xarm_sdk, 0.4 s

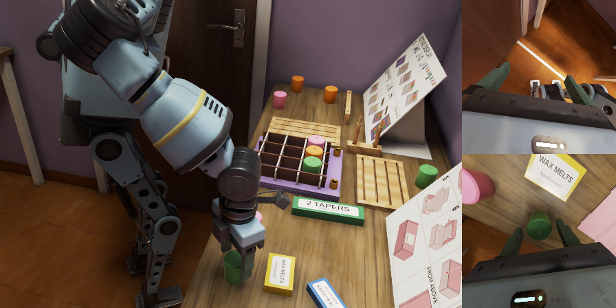R 79 -689 853, 1 0 -100, 14 -99 0, 67. L 138 196 638, 52 -16 -84, -18 -98 7, 110. Base. Camera -141 -1168 1447, 32 77 -55, 93 -37 3
right.set_servo_cartesian([79.0, -688.6, 852.9, 180.0, -0.4, 8.1])
right.set_gripper_position(514)
left.set_servo_cartesian([137.7, 195.7, 637.7, 175.0, -32.7, -7.9])
left.set_gripper_position(850)
base.move(0.0, 0.0, 0.0)

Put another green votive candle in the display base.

right.set_gripper_position(276)
left.set_servo_cartesian([137.7, 195.7, 637.6, 175.0, -32.7, -7.9])
base.move(0.1, -0.1, 0.0)
